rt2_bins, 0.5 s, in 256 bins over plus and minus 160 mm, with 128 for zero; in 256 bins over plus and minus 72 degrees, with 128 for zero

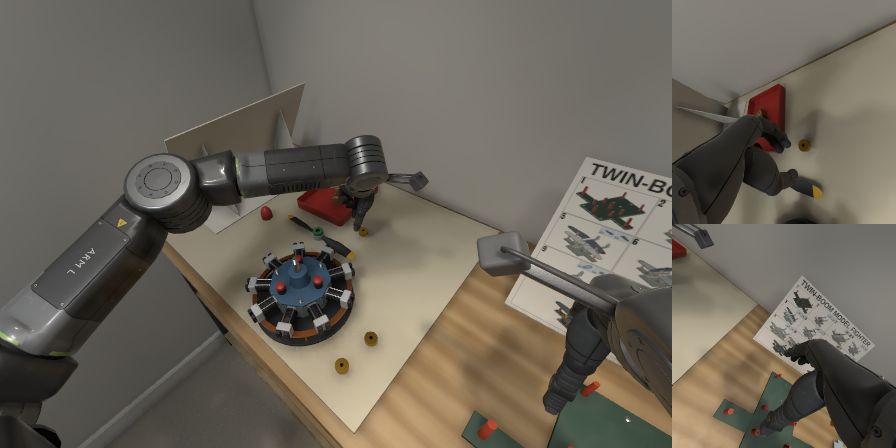R 528 -232 1073, 0 0 -100, 100 0 0, 96, tips 15 -12 123, 21 106 124, 4 106 125, -13 107 122, -28 104 102. L 680 177 923, -19 10 -98, -81 -57 10, 33, tips 15 -23 124, 24 -71 125, 6 -70 125, -10 -40 66, -21 -39 60. Base. Camera 282 -162 1398, 51 53 -68, 67 -74 -8

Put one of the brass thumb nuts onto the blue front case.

0 128 128 128 128 128 128 0 128 128 128 128 128 128 128 128 128 128 128 128 128 128 128 143 130 110 129 129 131 167 128 128 128 128 128 128 128 128 128 128 128 128 128 128 128 128 128 128
